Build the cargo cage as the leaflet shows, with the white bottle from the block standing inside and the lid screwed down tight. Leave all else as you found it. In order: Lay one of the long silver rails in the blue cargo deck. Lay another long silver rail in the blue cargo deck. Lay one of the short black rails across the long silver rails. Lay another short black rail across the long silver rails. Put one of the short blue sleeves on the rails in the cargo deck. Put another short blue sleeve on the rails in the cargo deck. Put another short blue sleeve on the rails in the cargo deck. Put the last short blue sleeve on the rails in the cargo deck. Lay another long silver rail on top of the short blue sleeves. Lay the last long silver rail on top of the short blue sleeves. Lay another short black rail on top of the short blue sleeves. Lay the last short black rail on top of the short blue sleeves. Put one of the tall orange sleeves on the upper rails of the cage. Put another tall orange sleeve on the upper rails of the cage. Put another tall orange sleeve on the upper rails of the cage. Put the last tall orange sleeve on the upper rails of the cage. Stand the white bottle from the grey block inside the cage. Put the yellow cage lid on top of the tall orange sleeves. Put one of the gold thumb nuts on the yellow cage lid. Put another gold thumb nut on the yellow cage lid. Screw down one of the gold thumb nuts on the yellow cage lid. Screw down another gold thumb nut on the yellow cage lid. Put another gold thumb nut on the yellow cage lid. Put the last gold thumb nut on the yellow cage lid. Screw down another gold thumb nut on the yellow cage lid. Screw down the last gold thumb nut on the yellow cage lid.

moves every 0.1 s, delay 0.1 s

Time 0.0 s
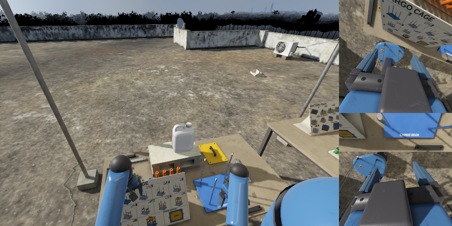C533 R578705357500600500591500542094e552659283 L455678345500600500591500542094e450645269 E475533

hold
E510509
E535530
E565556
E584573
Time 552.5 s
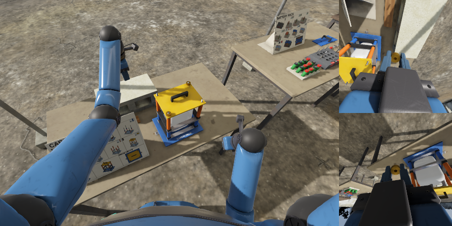C555 R567661322506593535400508496026e551654239 L445634405500599515457486589026e443610324 E500554

B486454500
B488458501
L498500500 B489463501
B491469500
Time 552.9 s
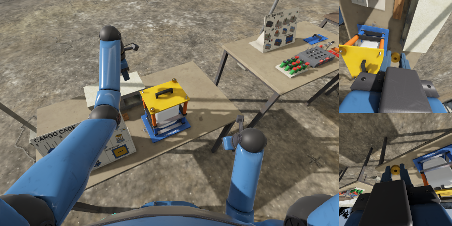C555 R567661323506593536400507496026e554654238 L445634405500599515457486589026e445610323 E500554

B493476500
B495483500
B497490500
hold
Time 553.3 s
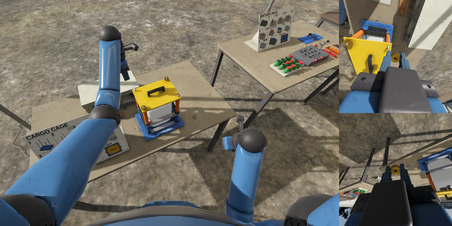C555 R567661322505593536400507496026e553654238 L444634405500599515457486589026e444610323 E500554

hold
hold
hold
hold
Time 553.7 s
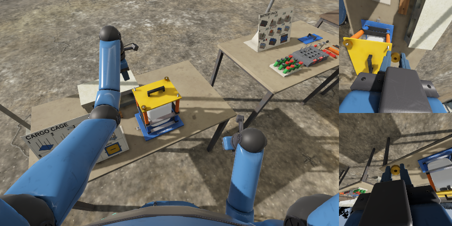C555 R567661322506593535400508496026e555654238 L445635405500599515456487589026e447610323 E500554

hold
R500500502499497499500 L501510497497500500500
R498500504499493498500 L500521496494500500500
R497500506498490497500 L499526495493500500500
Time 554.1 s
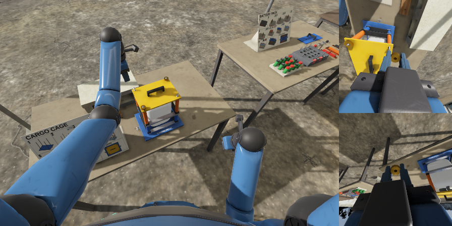C555 R567661323506594535401509493026e554654239 L445638404500599512457489589026e446610323 E500554

R496500508498488496500 L499525495493500500500
R496500509498486496500 L500521494494500500500
R497500511499485496500 L501515495496500500500
R497499513499484495500 L501510496498500500500
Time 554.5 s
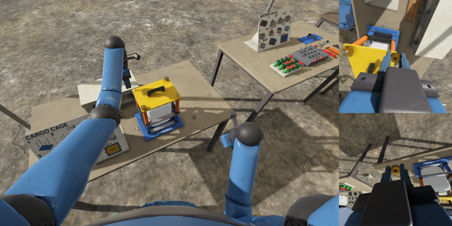C555 R565662327504594533405514473026e555654243 L445648402500600502456498590026e446610323 E500554

R496498515500483494500 L500505497499500500500
R495497516500482495500 L500502499
R494497516500482495500 L500501500
R494496516500482494500 L500500500
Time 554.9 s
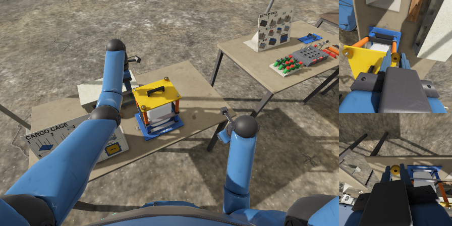C555 R563661334503594534416521449026e556654250 L445650401500600501456500590026e446610323 E500554

R495496516501482494500
R495495516501482495500
R494495516501482495500
R493494516501482495500
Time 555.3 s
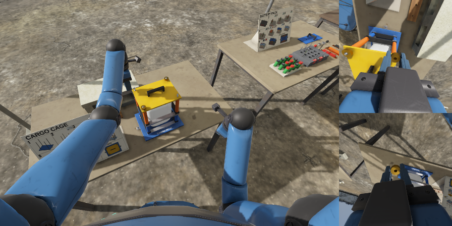C555 R561659341502594535436528429026e556654257 L445650401500600501457500590026e446610323 E500554

R493494516501482495500
R493494516501482495500
R493494516501482495500
R493495515500482495500
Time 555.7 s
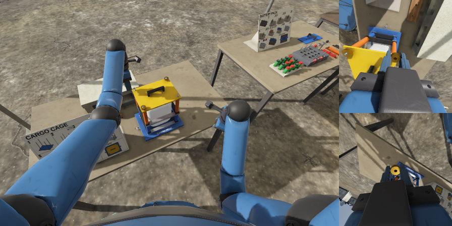C555 R558657348499593536460533414026e556652264 L445650401500600501456500590026e446610323 E500554

R492495515500482495500
R491495515501482495500
R491495514501482495500
R491496514500482495500
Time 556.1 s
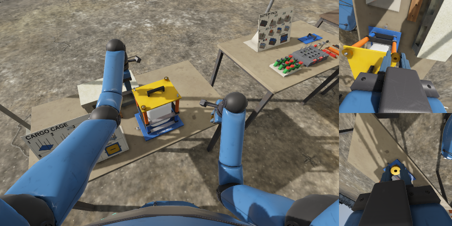C555 R554655355497593536488536407026e556650271 L445650401500600501456500590026e446610323 E500554

R491497513500482495500
R490497513500482495500
R490497513500482495500
R489498512500482495500
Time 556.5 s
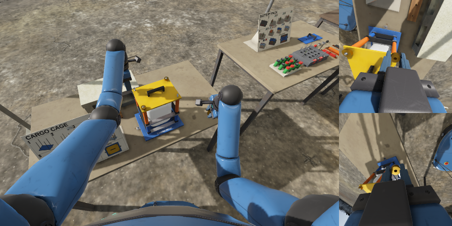C555 R550654361494594535517535408026e555648277 L445650401500600501456500590026e446610323 E500554

R488499511500482495500
R488499511500482495500
R488499511499482496500
R488500511499482496500
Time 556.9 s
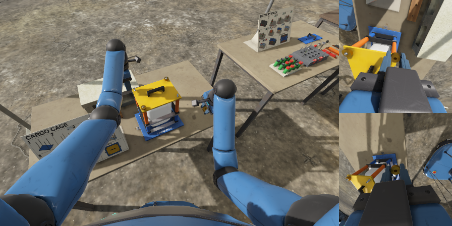C555 R545654366492594532544532416026e553646283 L445650401500600501456500590026e446610323 E500554

R487500510499482495500
R487499510499482495500
R487499510499482496500
R486499509500482496500
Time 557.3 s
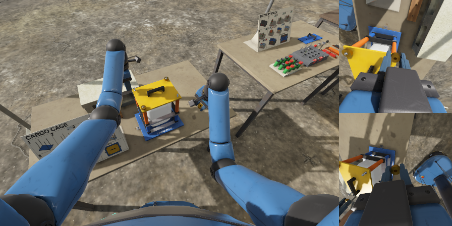C555 R539654371490596528568527432026e551643288 L445650401500600501456500590026e446610323 E500554

R486499509500482496500
R487499509499482496500
R486498508499481496500
R486498508500481496500
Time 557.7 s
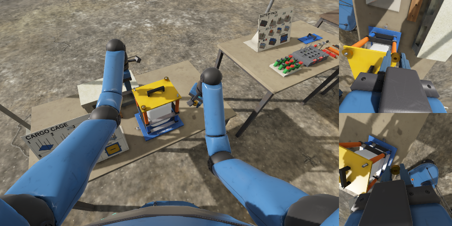C555 R533654375489597523586521453026e549640294 L445650401500600501456499590026e446610323 E500554

R486497509500482496500
R486497508500482497500
R486496508500482497500
R487495508500482497500
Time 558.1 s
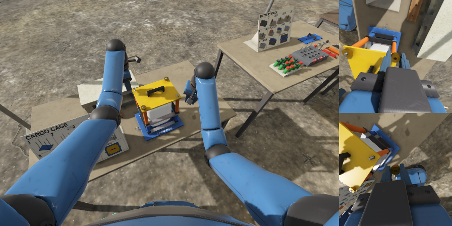C555 R527653379488597520597516479026e546636299 L445650401500600501456500590026e446610323 E500554

R487494508500481497500
R487494507500481497500
R487494507500482497500
R488494507501482497500
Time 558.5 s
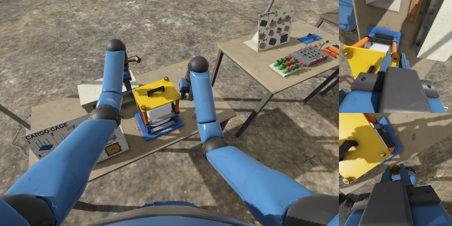C555 R521650383488598516599511508026e543631304 L445650401500600501456500590026e446610323 E500554

R488494507501481497500
R488493506500481497500
R489493506500482497500
R490494506500482497500
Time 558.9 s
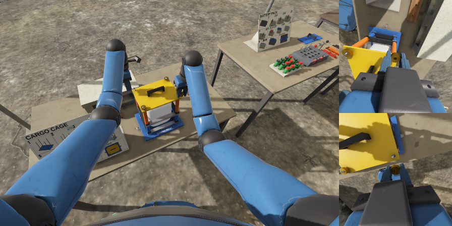C555 R516648386488598513593506536026e540627308 L445650401500600501456500590026e446610323 E500554

R491495506500481497500
R491495505500481497500
R492496504500482497500
R493497503499482497500
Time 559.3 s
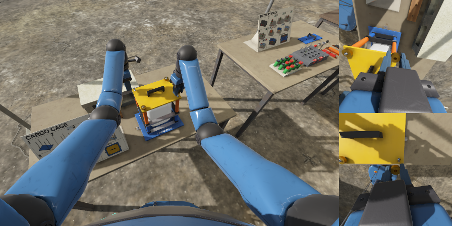C555 R511646388490599510579502561026e537622312 L445650401500600501456500590026e446610323 E500554

R494498502499482497500
R494499503499482497500
R494501503499482497500
R494501504500481497500
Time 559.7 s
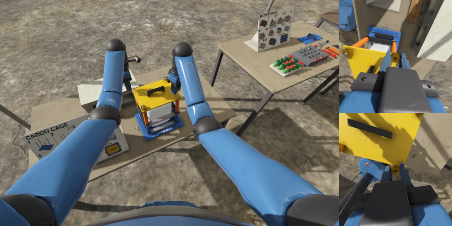C555 R509646390492600505560501580026e535617315 L445650401500600501456500590026e446610323 E500554

R495502504500481497500
R495503504500482497500
R496504503500483497500
R496505502499485498500
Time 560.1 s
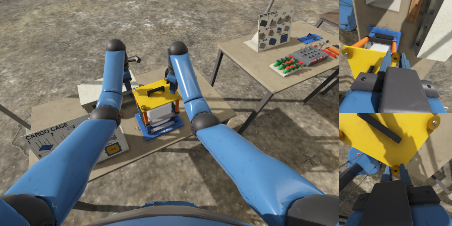C555 R506647392496600503534499594026e532613317 L445650401500600501456500590026e446610323 E500554

R497504501499487498500
R498503501500489498500
R498503501500491498500
R499502500499492499500
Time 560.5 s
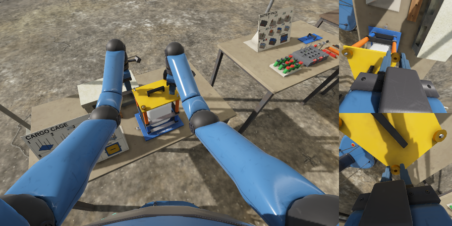C555 R505649393499600501516499599026e531611318 L445650401500600501456500590026e446610323 E500554

R499501500499494499500
R500501500500496500500
R500501500500498500500
R500500500
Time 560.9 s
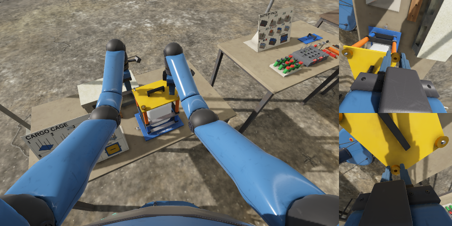C555 R505650393499600500508500600026e530610319 L445650401500600501456500590026e446610323 E500554

hold
hold
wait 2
R504500499500499500500 L504499501
R509500498500498500500 L508500502
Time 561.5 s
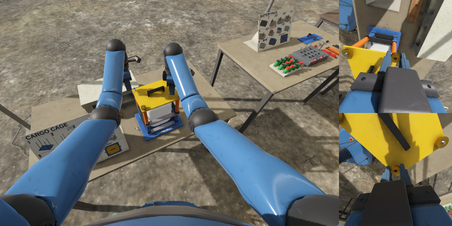C555 R505650393500600500507500600026e530609319 L445650401500600501456500590026e446610323 E500554

R513500498500498500500 L511500504
R514501499500498500500 L513500505
R512501499500498499500 L511501504
R509501498500498499500 L508501503500500499500
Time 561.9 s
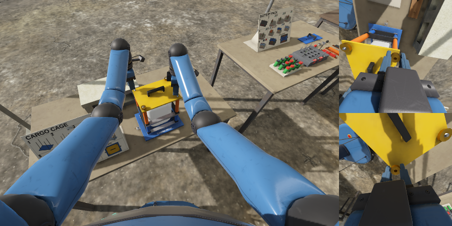C555 R510651392500600500504500600026e532612318 L450651403500600500457500590026e448608324 E500554

R506500499 L505500502
hold
R501500500 L501500499
L501501499
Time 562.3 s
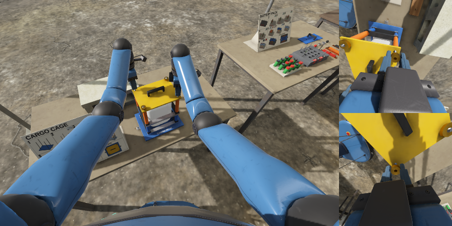C555 R512651392500600500503500600026e534613318 L452651404501600500457500590026e449607325 E500554

R500501499 L501502500
R500503499 L500502500
R500504500 L500503500
R500504500 L500504499
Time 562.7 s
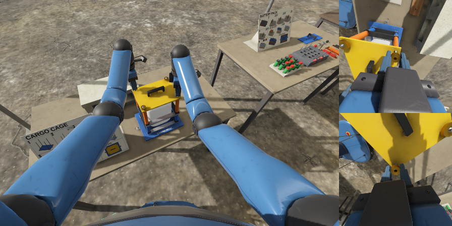C555 R512652392500600500503500600026e534613318 L452652404501600500457500590026e449607325 E500554

R500504499 L500504499
R500504499 L500503500
L500502500
hold
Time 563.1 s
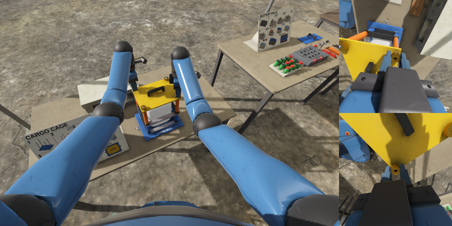C555 R513654392501600500503500600026e534614317 L452654404501600500457500590026e449608324 E500554

hold
R500502499 L500502499
R500504499 L500504499
R500505500 L500505499
R500504500 L500504500
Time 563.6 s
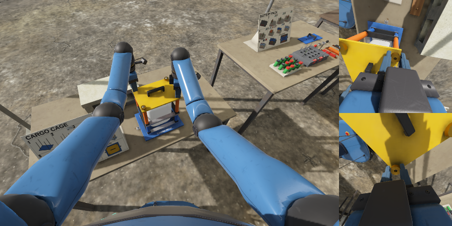C555 R513655392500600500503500600026e534614317 L452655404501600500457500590026e449608324 E500554

R500503499 L500503500
R499502499500503500500 L500502499499504500500
R499502499500522500500 L500502499499523500500
R499502499500543500500 L500502499500543500500
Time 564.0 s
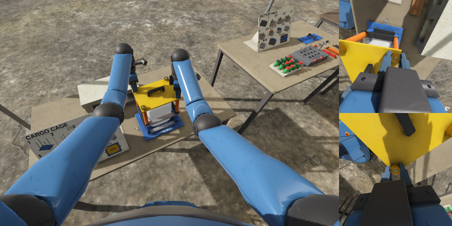C555 R513656392500600500505500600026e534614317 L452657404501600500459500591026e449608325 E500554

R499502499500553500500 L500502499500552500500
R499502499500555500500 L500502499499554500500
R500502500500555500500 L500502499499554500500
R500502500500554500500 L500502499500555500500
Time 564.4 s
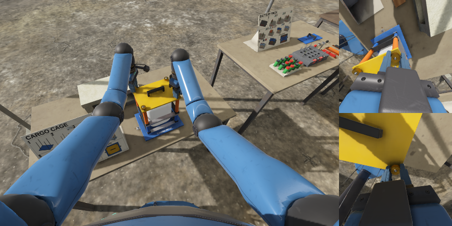C555 R512656392501600500570500572026e534614317 L452657404501600500529500596026e449607325 E500554

R500502500500554500500 L499502499500555500500
R500502500500555500500 L499502499500554500500
R500502500500555500500 L499502498500554500500
R500502500500555500500 L499502498500554501500
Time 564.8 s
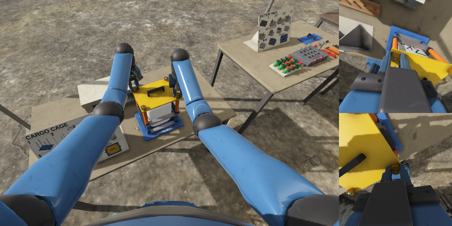C555 R512656392500600500600500498026e534614317 L452657404500600500590500544026e449607325 E500554

R500502500500555500500 L499502498499554501500
R500502500500555500500 L499502498499554500500
R501502500500555500500 L499502498499555500500
R501502500500555500500 L499502499499554501500
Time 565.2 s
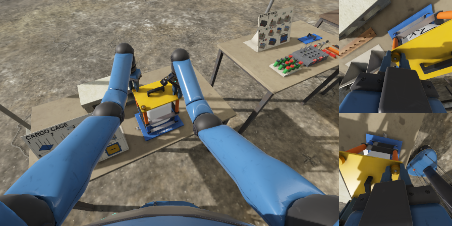C555 R512656392500600499566500425026e534614317 L452657404500600500594500465026e450607325 E500554

R501502500500555500500 L499502499500554501500
R501502499500555500500 L498502499500554500500
R501502499500555500500 L498502499500554501500
R501502499500554500500 L498502499500554501500
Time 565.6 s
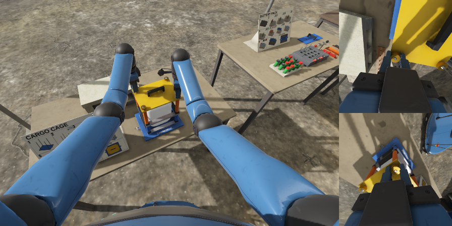C555 R512656392499600500490500401026e534614317 L452657404500600500539500408026e450607324 E500554

R501502499500555499500 L498502499500555500500
R501502499500551499500 L498502499500554500500
R501502499500532500500 L498502499500554501500
L499502499500554500500
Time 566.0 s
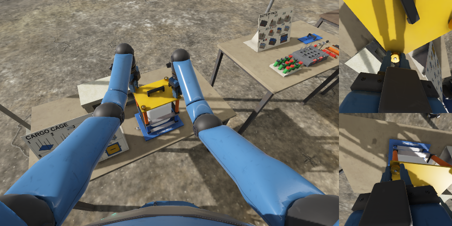C555 R512656393499600501422500438026e534615317 L452657404500600501459501409026e450608324 E500554

R501502499499502499500 L499502499500554500500
R500502499499501499514 L499502500500551500515
R500502498500502500510 L499502500500533500510
R500502499500502500500 L499502500500513500500
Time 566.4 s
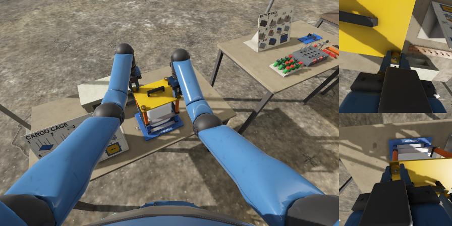C555 R512656393500600500416500446026e534614317 L452657404500600501406500465026e450608324 E500554

L499502500500504500500
R500500500
hold
hold
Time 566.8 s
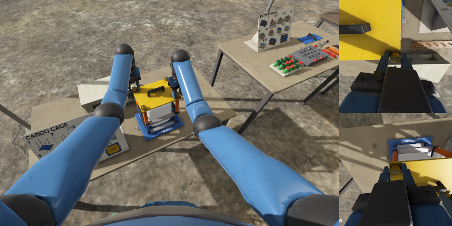C555 R512657392500600500415500448036e534615317 L452657404500600500403500477036e450608324 E500554

hold
R500499500
L500500499
hold
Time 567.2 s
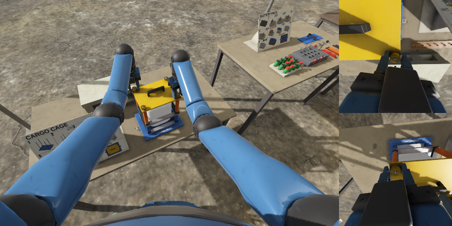C555 R512657392500600500415500448036e534615317 L452657404500600501403500477036e449608324 E500554

hold
R500499499500479500500 L500499500500478500500
R500499499500457500500 L500499500500456500500
R500500500500449500500 L500499500500449500500
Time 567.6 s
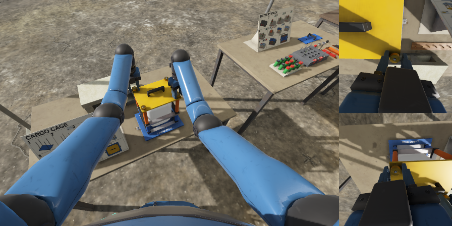C555 R512657392500600500422500437036e534615317 L452657404500600500407500464036e450608324 E500554

R500500500500449500500 L500499499500449500500
R500499500500449500500 L500499499500449500500
R500499499500448500500 L500500500500448500500
R500499499500448500500 L500500500500448500500
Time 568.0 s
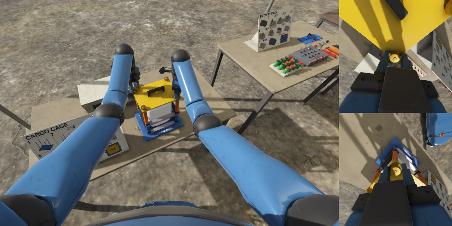C555 R512657392500600500489500401036e534615317 L452657404500600501458501409036e450608324 E500554

R500500500500449500500 L500499499500449500500
R500499500500449500500 L500499499499449500500
R500499499500449500500 L500500500499449500500
R500499499500448500500 L500499500500448501500
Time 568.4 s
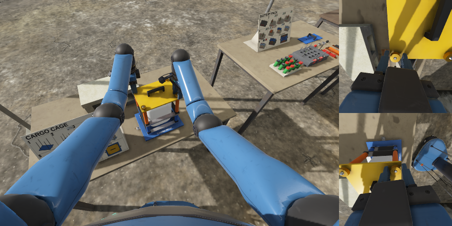C555 R512657392500600500562500422036e534614317 L452657404500600500535500406036e450608324 E500554

R500500500500448500500 L500499499500448501500
R500499500500449500500 L500499499500449500500
R501499500500449500500 L500499500500449500500
R500499500500449500500 L500499500500449500500
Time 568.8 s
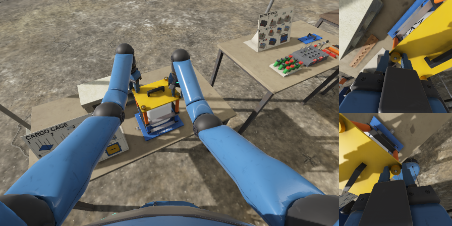C555 R512657392500600500599500489036e534614317 L452657404499600499591501459036e450607324 E500554

R500500499500448500500 L500499500500448500500
R500500499500448500500 L500499499500448500500
R500499499500449500500 L500499499500449500500
R500499500501449500500 L500500500500449500500
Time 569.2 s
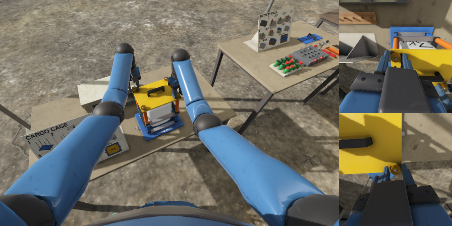C555 R512657392500600499578501563036e534614317 L452657404500600499593501536036e450607325 E500554

R500499500501449500500 L500500500500449500500
R500500500500448499500 L500499500500448500500
R500499500500448499500 L500499500500448500500
R500499499500449500500 L500499500501449500500
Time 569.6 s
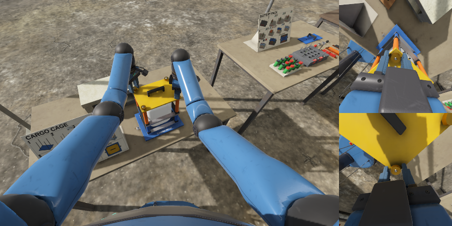C555 R512656392500600500511500599036e534614317 L452657404500600499541501591036e449607325 E500554

R500499499500452500500 L501499499500452500500
R500499500500470500500 L501500499500470500500
R500499500
R501500500500499500500 L500500500500499500500
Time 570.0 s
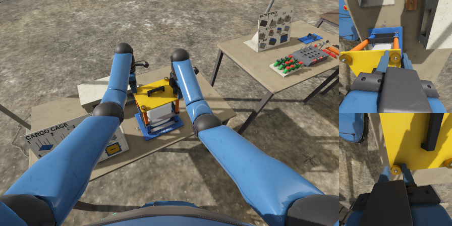C555 R512656392500600500449500586036e534614317 L452656404501600500478500598036e449607324 E500554

R500500500500500500464 L500499500500500500464
R500500500
hold
hold
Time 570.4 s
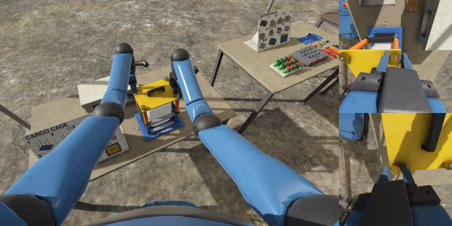C555 R512656392500600500448500585036e534614317 L452657404501600500477500597030e449607324 E500554

hold
hold
R500499499500504500500 L500500499500504500500
R500499499500522500500 L500500499500522500500
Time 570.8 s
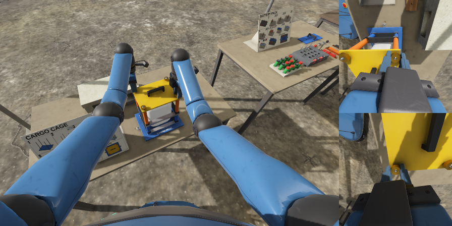C555 R513656392500600500448500585026e534614317 L452657404501600500477500597026e449607324 E500554

R500499499500541500500 L500500499500541500500
R500499499500549500500 L500500499500549500500
R500499499500551500500 L500500499500551500500
R500499499500551500500 L500500499500551500500
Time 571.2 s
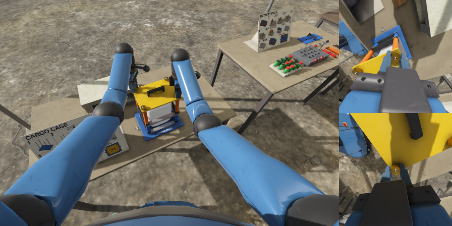C555 R513656392500600500487500599026e534614317 L452657404501600500519500598026e449607324 E500554

R500499499500551500500 L500500499500551500500
R500500499500552500500 L500500498500552500500
R500500499500551500500 L499500498500552500500
R500500499500551500500 L499500498500551500500
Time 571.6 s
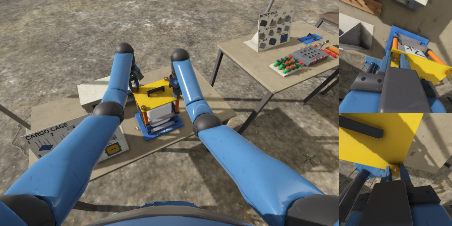C555 R512656392500600500568500573026e534614317 L452657404500600499588500548026e450607324 E500554

R500500499500551500500 L499500498500551500500
R500500499500551500500 L499500498500551500500
R500500499500552500500 L499500498500551500500
R500500499500552500500 L499500498499551500500
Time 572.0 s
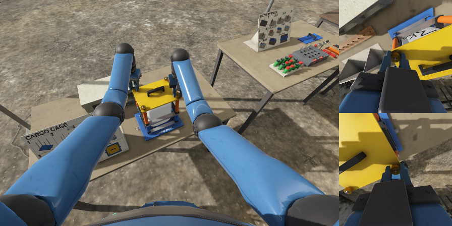C555 R512656392500600500600500504026e534614317 L452657404499600500596501473026e450607324 E500554

R500500499500551500500 L499500498499551500500
R500500499500551500500 L498500498500551500500
R500500499500551500500 L498500499500551500500
R500500499500551500500 L498500499500551500500
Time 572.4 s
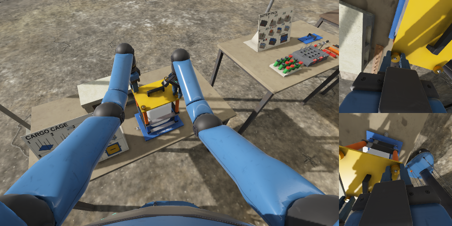C555 R512656392500600500574500432026e534614317 L452657404500600500549501413026e450608324 E500554

R500500499500552500500 L498500499500551500500
R500500499500552500500 L498500499500551500500
R500500499500551500500 L498500499500551500500
R500500499500551500500 L498500499500551501500
